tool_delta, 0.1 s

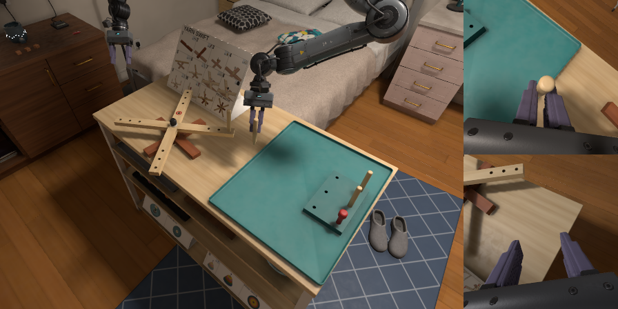R -481 640 1139, -3 79 -61, -100 0 5, 56. L 79 653 721, -10 79 -60, -99 1 17, 15. Base. Camera 825, 0 74 68, 100 0 0

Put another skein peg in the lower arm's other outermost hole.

R500500500 L496554492490500513486 B500500500
